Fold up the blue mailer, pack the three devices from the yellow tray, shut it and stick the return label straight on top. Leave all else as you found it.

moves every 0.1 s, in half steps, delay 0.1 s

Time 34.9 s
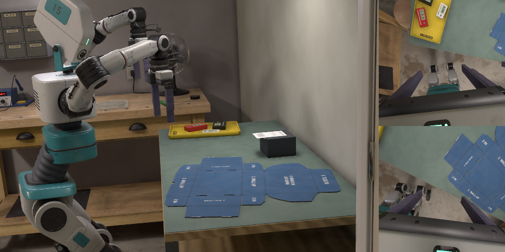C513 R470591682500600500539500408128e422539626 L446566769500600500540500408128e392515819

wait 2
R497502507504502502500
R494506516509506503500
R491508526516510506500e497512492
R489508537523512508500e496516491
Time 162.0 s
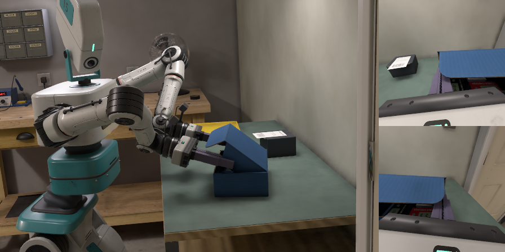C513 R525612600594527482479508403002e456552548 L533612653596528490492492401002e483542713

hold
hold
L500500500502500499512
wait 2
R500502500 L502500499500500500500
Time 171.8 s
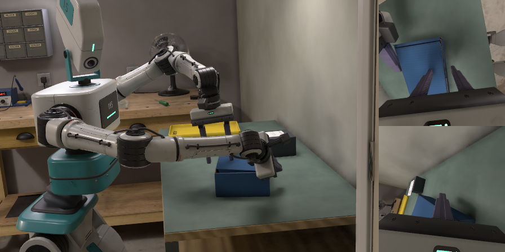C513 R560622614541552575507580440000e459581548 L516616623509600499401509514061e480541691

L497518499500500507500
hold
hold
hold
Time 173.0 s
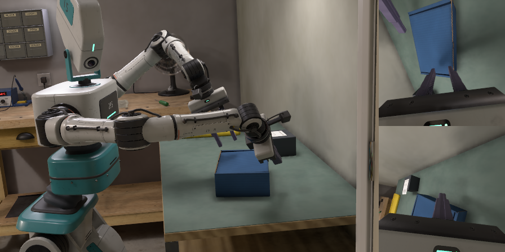C513 R558612605538569562501567426000e459567548 L526607649542591500409542506043e473525717

R486472487470502509500 L536500619502490447500e484506586
R486474487470502509500 L536500619501490448495e510554602
R484474487472504509500 L540500618501490446500e520590610
R475474485472504509500 L541498615500492444500e513614610
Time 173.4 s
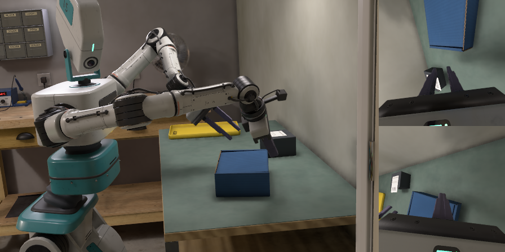C513 R555606602534583544495549413000e460555552 L534607676574567504433574500033e470527738

R464482483477502506500 L541518598500492451500e510626592
R454494486488500504500 L541552576501492466500e513628561
R463502489 L531552544502496479500e508594533
R485502496 L514524517503498491497
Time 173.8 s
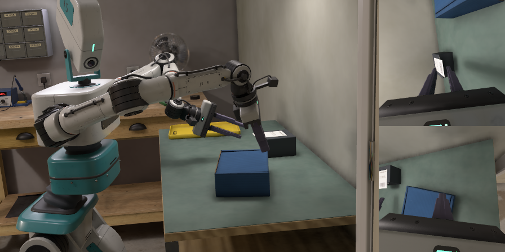C513 R547602599530591530491534406000e457548552 L543613697592538509462592496033e472554758

L502504503
R498500501
hold
hold
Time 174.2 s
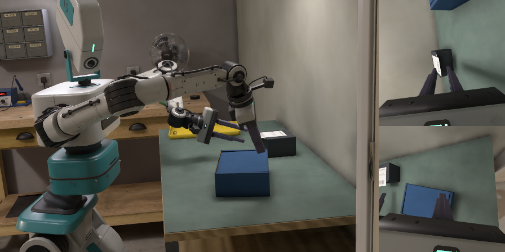C513 R545602599530591530491534406000e456548550 L545616699593534510466594497030e473559759

hold
L538500505500502500500e497520507
L570500510e498524508
L561498511
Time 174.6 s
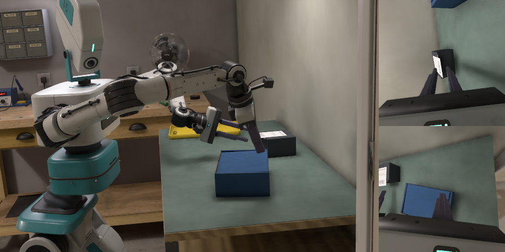C513 R545602599530591530491534406000e456548550 L550616700593534510466594497030e473560760

L535494505
L514494500
L504496499
hold
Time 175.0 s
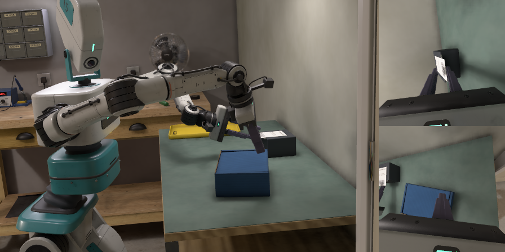C513 R545602599530591530491534406000e456547550 L557615701594534509466594497030e473561760

L500500500500500500495
hold
hold
L500500500500500500495
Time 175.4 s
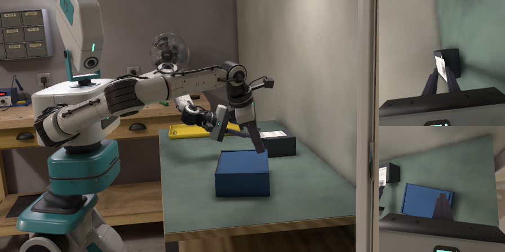C513 R545602599530591530491534406000e456547550 L557615701594534509466594497025e473561760

hold
L500500500500500500495
hold
L500500500500500500495
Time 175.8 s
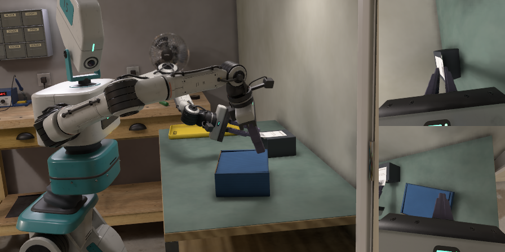C513 R545602599530591530491534406000e456547550 L557615701594534509466594497015e473561760

hold
L500500500500500500497
hold
L500500500500500500497
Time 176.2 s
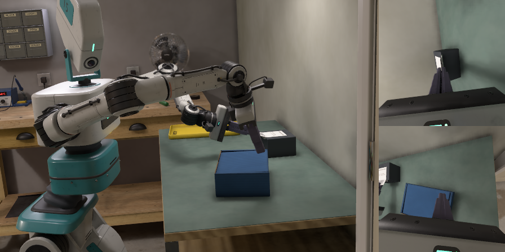C513 R545602599530591530491534406000e456547550 L557615701594534509466594497002e473561760

hold
hold
L494484499
L489468498
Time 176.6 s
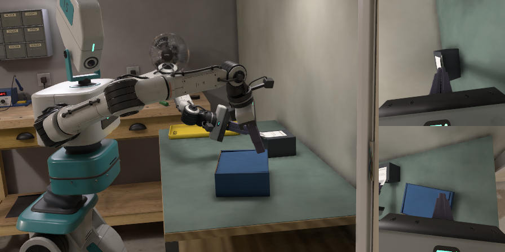C513 R545602599530591530491534406000e456547550 L557614701594534509466594497000e473561760

L484462499
L483464500
L483464497
L483464497e488478508
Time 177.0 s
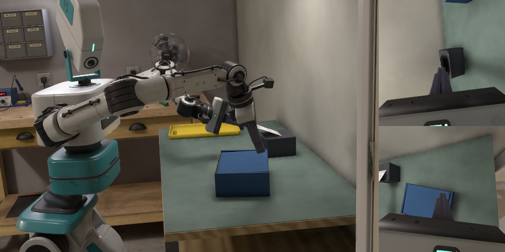C513 R545602599530591530491534406000e456547550 L554606701593534509466594497000e471558762

L483464500e490478502
L482464498e489482505
L482464498e489484505
L484468499
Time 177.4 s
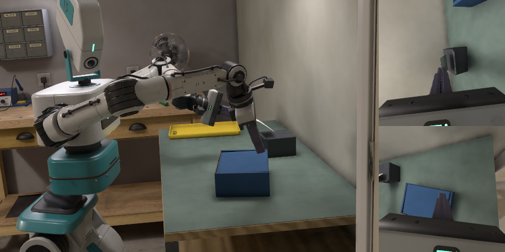C513 R545602599530591530491534406000e456547550 L550598700593534509466594497000e468554763

L492480498
L497494499
hold
hold
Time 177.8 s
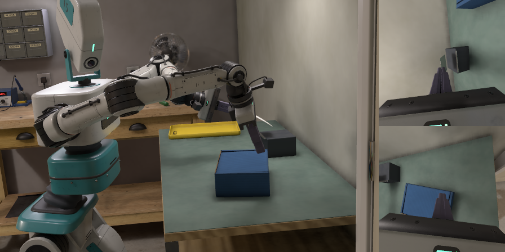C513 R545602599530591530491534406000e456547550 L548595700593534509466594497000e467552764

L491500462500504500500
L480500426500506500500
L479500413500506500500e544482438
L480502414500508500500e539482434
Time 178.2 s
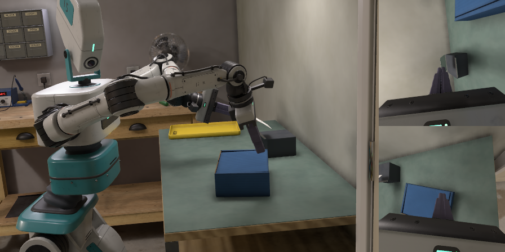C513 R545602599530591530491534406000e456547550 L545595690594534506466594498000e471551759

L478500415500508500500e537488433
L477500414500508500500e535492432
L477500414500508500500e532492430
L478502415500508500500e526494429
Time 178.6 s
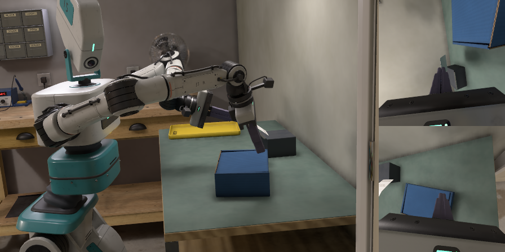C513 R545602599530591530491534406000e456547550 L540595671594534501466594500000e479548743

L478502415500508500500e523498431
L480500414500508500500e519500429
L478500415500508500500e515500431
L478500415500510500500e510500430
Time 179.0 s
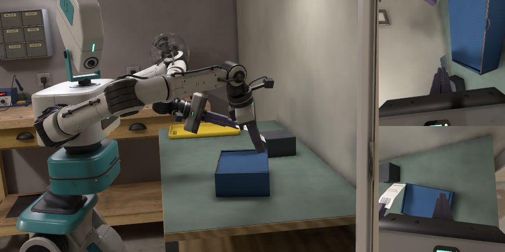C513 R545602599530591530491534406000e456547550 L534595652594534495466594502000e484547727

L478500415499510498500e507502429
L479502417497508499500e504506429
L481514423498508501500e502512433
L482524435500506500500
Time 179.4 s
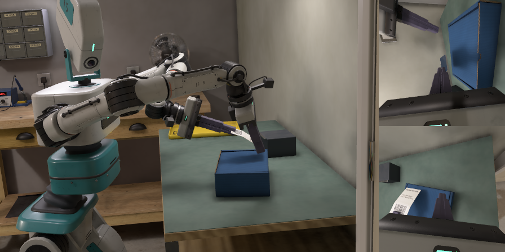C513 R545602599530591530491534406000e456547550 L529595633593534489466594504000e486548711

L489516464500504500500
L498504490
L500500500
hold
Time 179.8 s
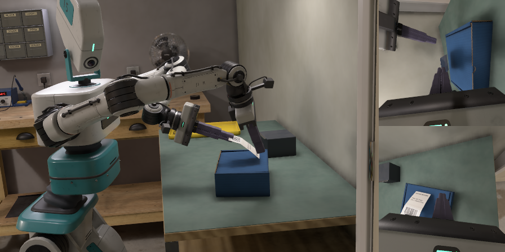C513 R545602599530591530491534406000e456547550 L527598626593534487466594504000e486550702

L500502500
L503512501
R502502506 L503524501
R502510535 L500528500
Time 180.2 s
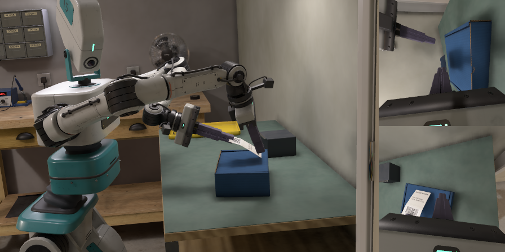C513 R545602599530591530491534406000e456547550 L527600626593534487466594505000e486551702

R501520568 L496526501
R499526583e522496538 L494528502
R499526583 L491528501
R501524582 L490526500
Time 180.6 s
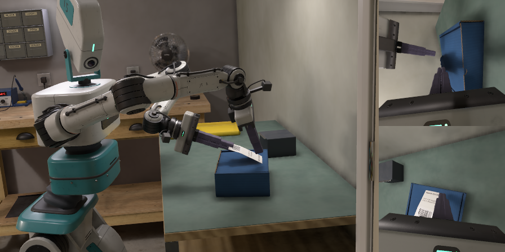C513 R546607614530591530491534406000e459547556 L527607627593534487466594505000e487555701

R502522577 L490526500
R500514546 L492528503e500512486
R500506514 L494526502
R500512500 L496514498
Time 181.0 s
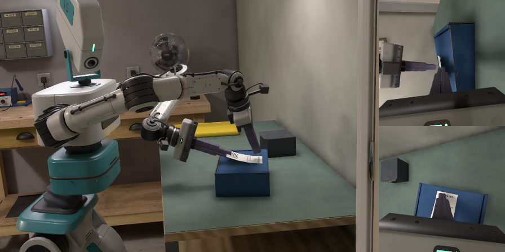C513 R546611627530591530491534406000e464548564 L525612627593534487466594504000e487558699

R499524498 L499504498
R499528498
R500526500 L499498498500500500514
R500516500 L499494498
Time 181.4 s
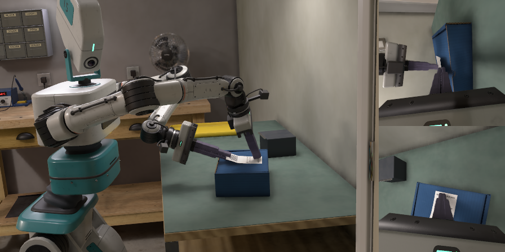C513 R546615626530591530491534406000e464550563 L524614627593534487466594505000e487559698

L499490498
hold
hold
hold
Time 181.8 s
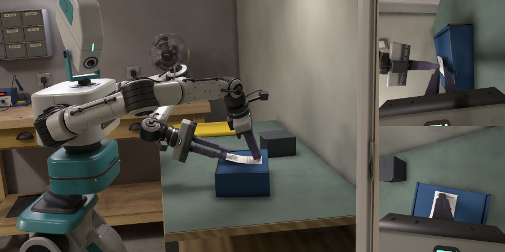C513 R546615626530590530491534407000e464550563 L524612627593534487466594504014e487558699

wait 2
L498500501
L485498503
L469494504
L462494505
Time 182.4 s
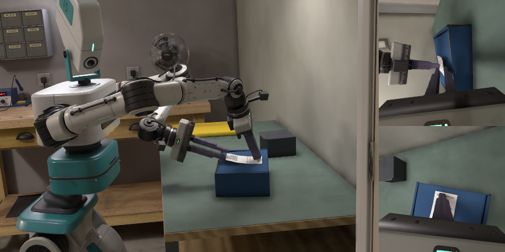C513 R546615627530590530491534407000e464550563 L522612627593534487466594504014e487558698

L462494505
L462494505e495490486
L466494507501500502500e490478482
L478488518503500515500e492462513
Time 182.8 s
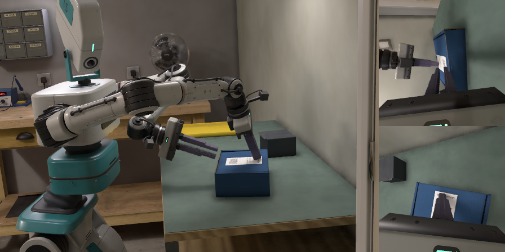C513 R546616626530590530491534407000e464551563 L513610628593534487466594505014e486557696

L493480529505498528500e498458553
Re501496504 L499476534504500534500e500466573
L500478532503500532500
L501486519501500519500
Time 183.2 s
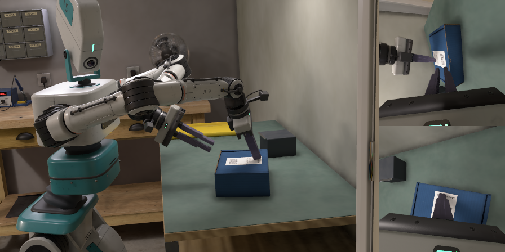C513 R546616627530590530491534407000e464550563 L511606635584553489448585507014e485549705

hold
hold
hold
hold
hold
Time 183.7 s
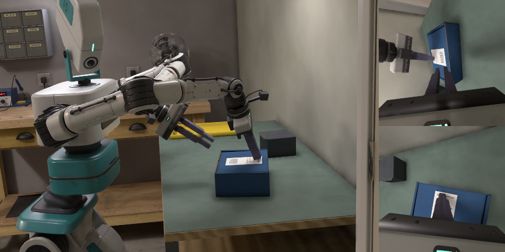C513 R546616627530590530491534407000e464550563 L511604636581557489444582508014e485548710

hold
L503502501
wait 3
R500494500 L509490530503500515511
R496482501 L519478562504500531523
R469482504 L521474573502500535500
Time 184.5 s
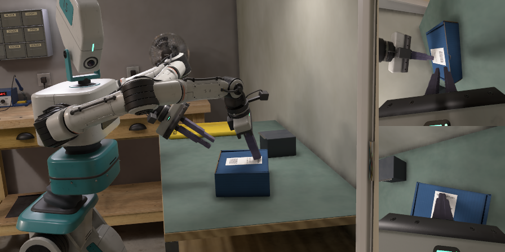C513 R546615626530590530491534406000e464549563 L512604639579561490440580509014e485547714

R444496507 L519474570504500534535
R458516502 L519474570506500533500
R486528500 L520474571504498534525
R498522501 L520476571504498534500
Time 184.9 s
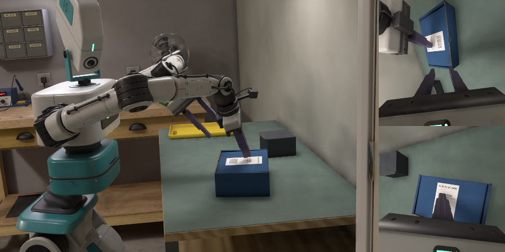C513 R538614627530590530491534406000e461547558 L516598655560579492421561511049e482547735

R501510502 L518478565503500529500
R501496502 L511488541503502518500e487496524
R495484503e496484505 L505498514502500506500
R467482506
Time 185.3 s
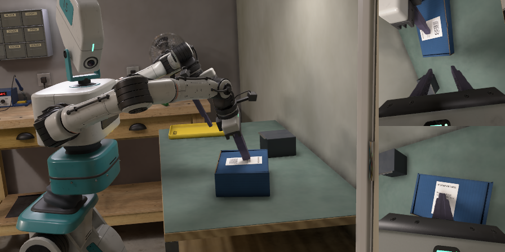C513 R537616627530591530491534406000e461547558 L520593668542591494410542513060e478547744

R440492508 L499498498
R456514504
R486530500
R500524500
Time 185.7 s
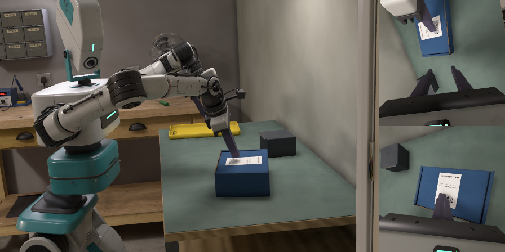C513 R529615629530590530491534406000e457544555 L520593668542591494410542512060e478547744

hold
hold
hold
R498480487498498501508
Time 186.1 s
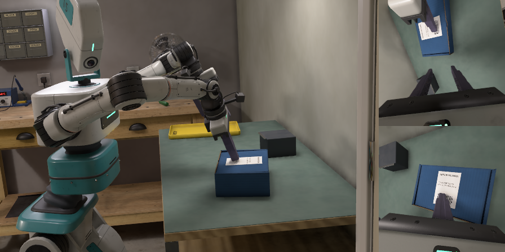C513 R529616629530590530491534407000e457544554 L520593668542591494410542512060e478547744

R496450469498498501519e479480483
R494440446
R489454428500500500533
R489464420
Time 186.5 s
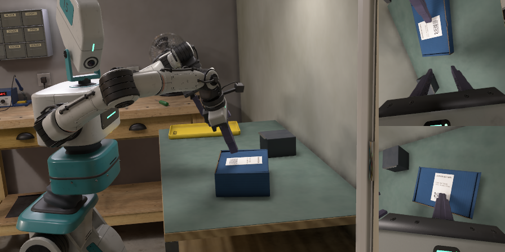C513 R527607620530591530492534406006e453542550 L520593668542591494410542512060e478547744

R489464420500500500529
R487464421e458498461
R486466420498500501514e459498465
R488466419e463502467
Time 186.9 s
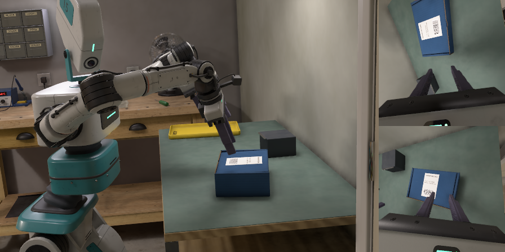C513 R524599602530590530492534406056e443542540 L520593668542591494410542512060e478547744

R489468425e466504472
R495480455
R498496487
hold
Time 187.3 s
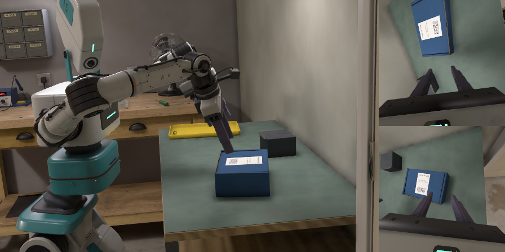C513 R522593589530591530492534406060e436543534 L520593667542591494410542512060e478547744

hold
hold
hold
hold
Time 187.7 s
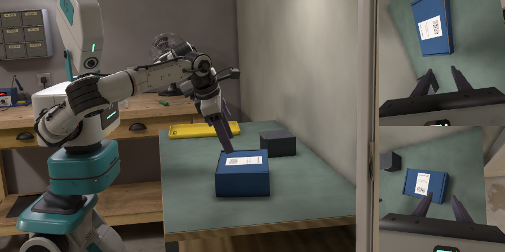C513 R522593590530591529492533406060e436543534 L520593668542591494410542512060e478547744

hold
hold
hold
hold
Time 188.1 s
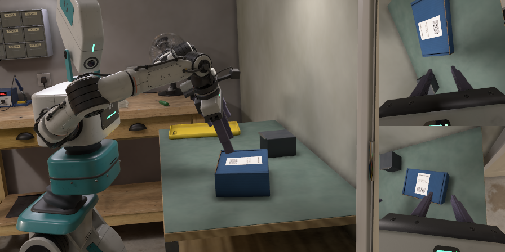C513 R522593590530591529492533406060e436543534 L520593668542591494410542512060e478547744

done
